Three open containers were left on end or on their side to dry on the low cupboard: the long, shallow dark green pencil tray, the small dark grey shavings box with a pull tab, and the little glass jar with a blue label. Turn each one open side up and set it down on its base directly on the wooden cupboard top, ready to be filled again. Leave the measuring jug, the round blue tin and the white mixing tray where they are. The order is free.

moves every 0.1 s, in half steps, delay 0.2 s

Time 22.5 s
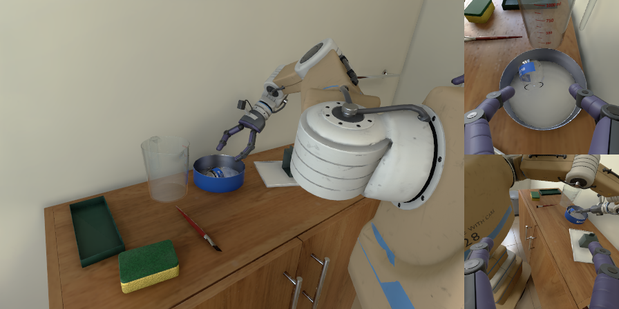C524 R630516372413548486478488597126t500426646i500574647e722512343 L502576422441568456440500580074t500546646i500455647e548510386

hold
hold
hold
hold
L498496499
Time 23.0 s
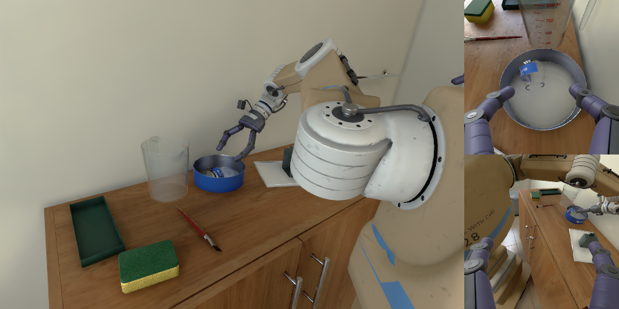C524 R630516372413548486478488597126t500426646i500574647e722512343 L502576422441568456440500580074t500546646i500455647e548510386

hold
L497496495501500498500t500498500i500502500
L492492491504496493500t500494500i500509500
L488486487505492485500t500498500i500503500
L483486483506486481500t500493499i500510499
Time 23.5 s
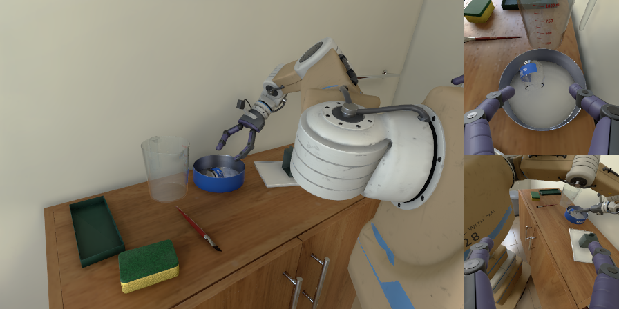C524 R630516372413548486478488597126t500426646i500574647e721512343 L501575421443570456439500579070t500544646i500457647e547509386

L480490480508482475500t500499500i500499500
L482498482509482474500
L484506481509482474500t500502501
L489512482508482475500
L489522482506486481500
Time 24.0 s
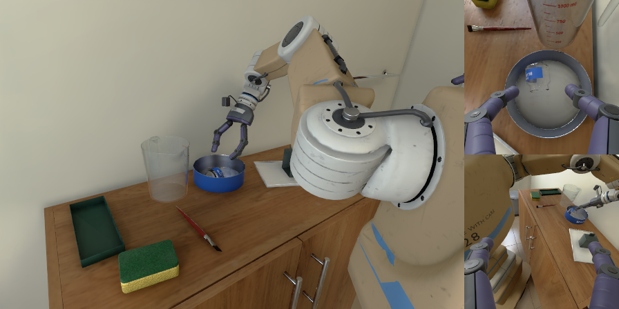C524 R629516372413548486478488597126t500426646i500574647e722512343 L497575417467583455429509570064t500541646i500460647e535500384

L488536480
L491542479
L496540480
L496534483501500498500t500495500i500505500
L498524487
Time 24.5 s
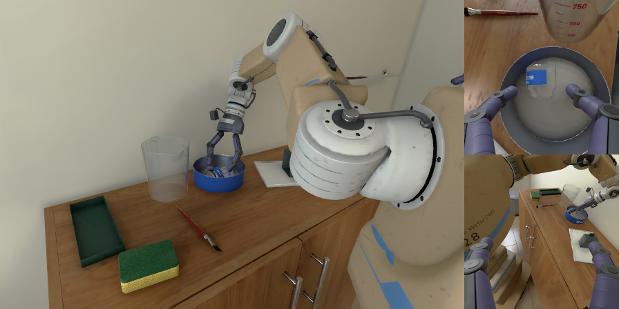C524 R629516372413548486478488597126t500426646i500574647e721512343 L495584413477586455426514566065t500541646i500460647e531500384

L498512490t500495500i500505500
L500504494t500495500i500505500
Lt500495500i500505500
Lt500495500i500505500
Lt500494500i500505500
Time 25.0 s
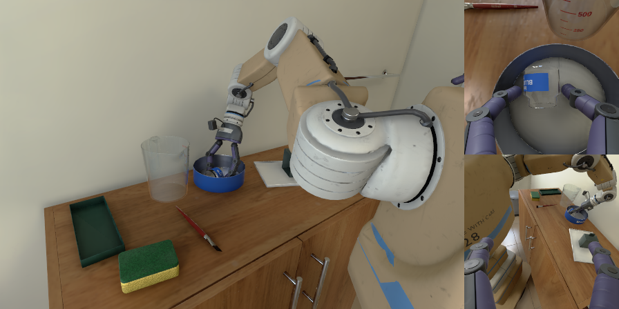C524 R629516372413548486478488597126t500426646i500574647e721512343 L495588411477587456426514566051t500534646i500466647e531502385

L500496497t500494500i500505500
Lt500497499i500504499
Lt500493498i500512497
Lt500489496i500520494
Lt500487496i500521494
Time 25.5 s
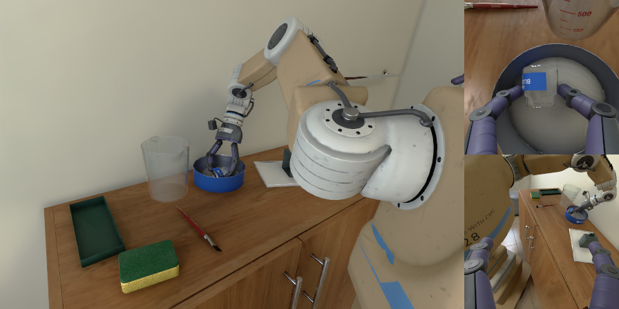C524 R629516372413548486478488597126t500426646i500574647e721512343 L495588411477587456426514566045t500530646i500469647e531502385

Lt500486496i500521494
L501496498
hold
hold
L501498496
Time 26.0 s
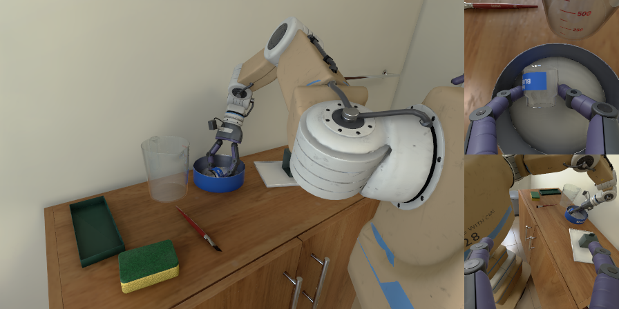C524 R629516372413548486478488597126t500426646i500574647e721512343 L495588411477587456426514566043t500529646i500470646e531502385

hold
L501494498
L501480498501500498500
L500462497505500497500
L498442496512500489500
L500430494518500482500
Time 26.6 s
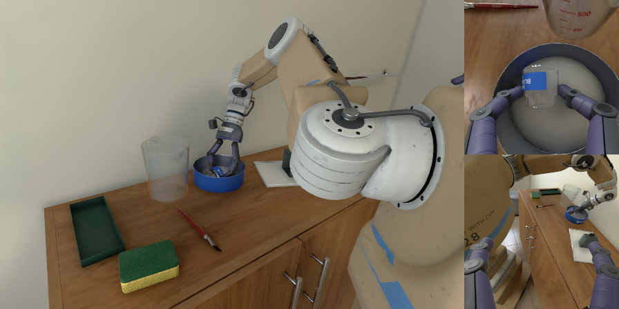C524 R629516372413548486478488597126t500426646i500574647e721512343 L495586411478587457426514566043t500529646i500470646e531498384

L500438494518500482500
L498454496513500488500
L498474499508500494500
hold
hold
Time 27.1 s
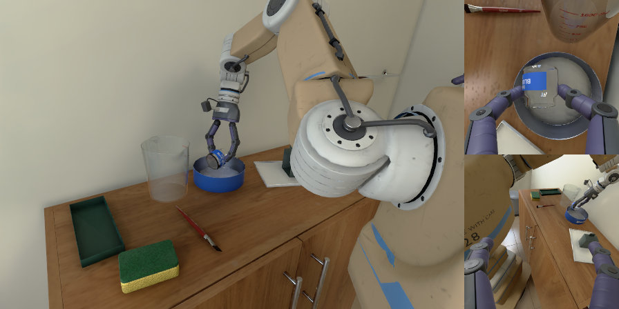C524 R629515372413548486478488597126t500426646i500574647e722512343 L495573411489594469428514568043t500529646i500470646e528486377

L501496496
L501496496
hold
L508496494502500494500
L515494489507502485500e491494495
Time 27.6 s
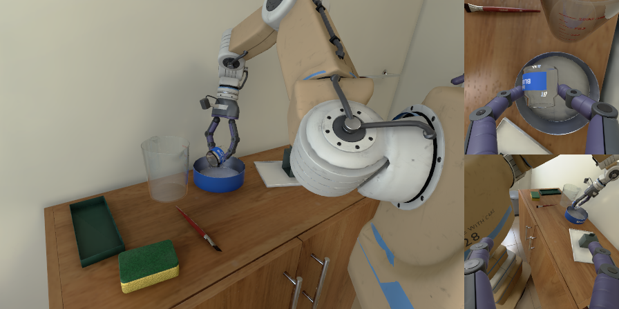C524 R629516372413548486478488597126t500426646i500574647e721512343 L495572411490595470428513568043t500529646i500470646e527485376

L526490482514504478500e490484487
L534490476516504472500e488474477
L539490473519506469500e487474476
L543490471521506466500e488476477
L545492472523506467500e487476476
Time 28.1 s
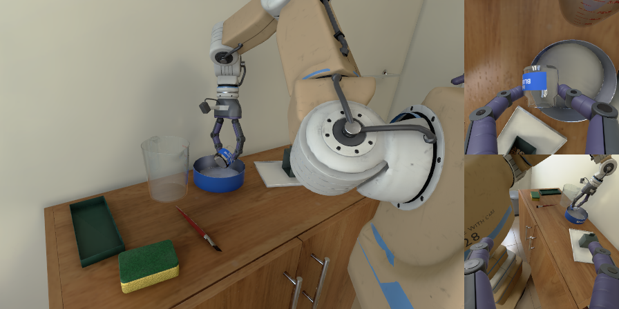C524 R629516372413548486478488597126t500426646i500574647e721512343 L503570407509598482434519572043t500529646i500470646e526479371

L546494471523504467500e484476476
L546496471523504467500e487486484
L546498471524506468500e489494491
L543502471524506468500
L542504473526504470500
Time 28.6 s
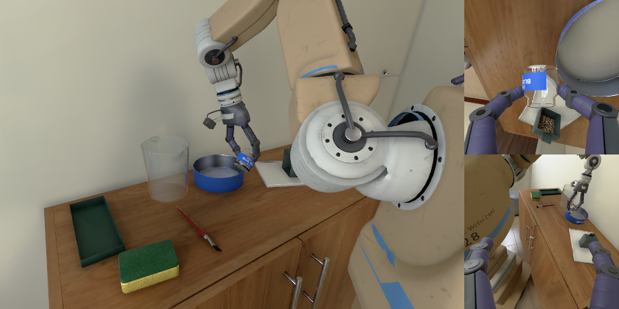C524 R629516372413548486478488597126t500426646i500574647e721512343 L516570401537593503443520580043t500529646i500470646e524474365

L538508474525504471500
L538510474528504471500
L534516476526502472500
L529520478526502472500
L524522481525504474500e421538503
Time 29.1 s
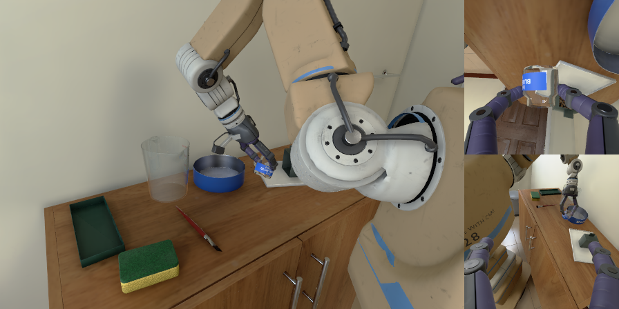C524 R629516372413548486478488597126t500426646i500574647e721512343 L527572395560576523451513586043t500529646i500470646e513475363

L521524484525502477500e418546501
L516524487523500480500
L512524489520500483500
L509524492517500486500
L505524494513500488500
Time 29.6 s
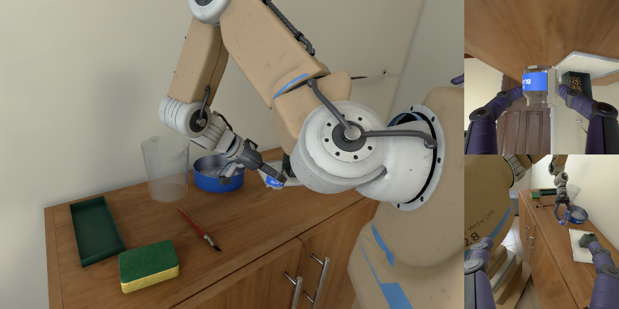C524 R629516372413548486478488597126t500426646i500574647e721512343 L532578393574557536453504588043t500529646i500470646e497485364

L502526494508500494500
L501530496
L503526497
L501518498500500500500
L500508497
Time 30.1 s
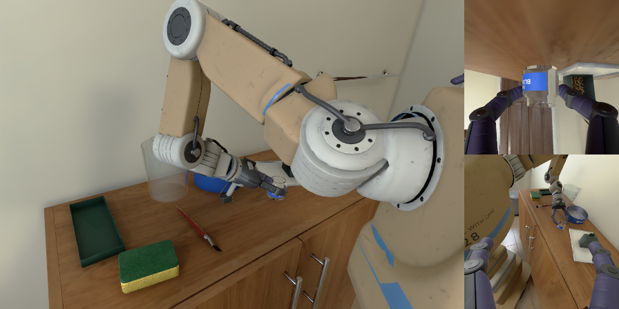C524 R629516372413548486478488597126t500426646i500574647e721512343 L533587392577549540454500589043t500529646i500470646e485500365

Lt500489498i500517496
Lt500496499i500507499
Lt500501500i500499500
Lt500503500i500497500
Lt500505500i500495500
Lt500511500i500490500
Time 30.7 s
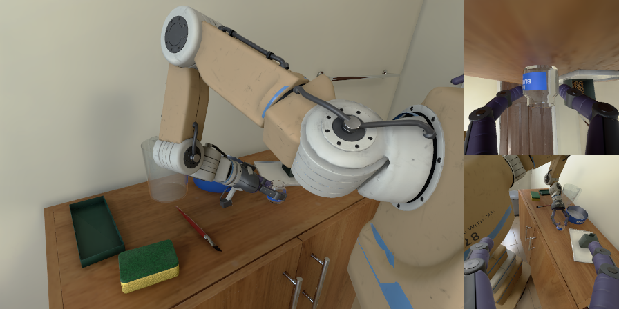C524 R629516372413548486478488597126t500426646i500574647e721512343 L533588392577549540454500589047t500531646i500468646e485501366

Lt500509500i500492500
Li500495500
hold
hold
hold
hold
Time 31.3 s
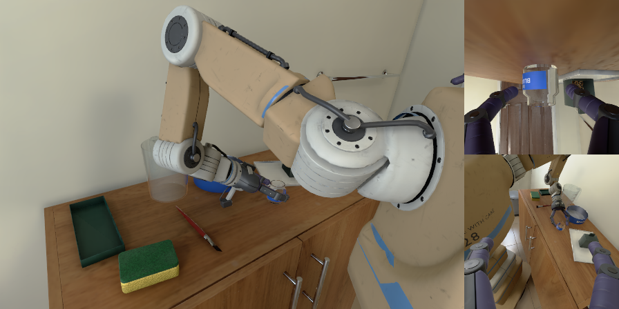C524 R629516372413548486478488597126t500426646i500574647e721512343 L533588392577549540454500589065t500541646i500460646e485501366

L489480491t500510500i500489500
L476460488t500514500i500485500e495462472
L467436490499506504500e507434458
L466422503498512509500e530420465
L487426539497514513500t500502500e550432488
L513440577495516515500e564456515
L532458595497516513500e559482532
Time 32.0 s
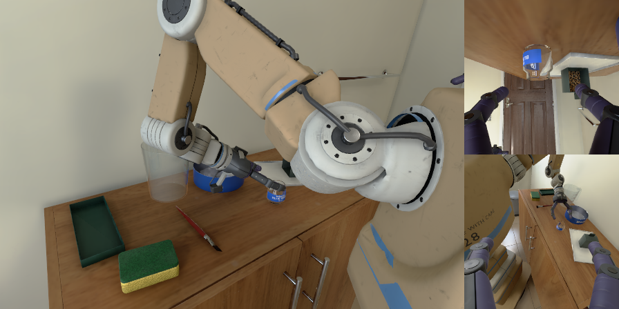C524 R629516372413548486478488597126t500426646i500574647e721512343 L526577391577551537457499590092t500555646i500446647e487488359

L542470596497514510500
L549478597497514510500
L550490595499514510500e544532553
L550506583499512510500e558550568
L551518567498512509500e562562569
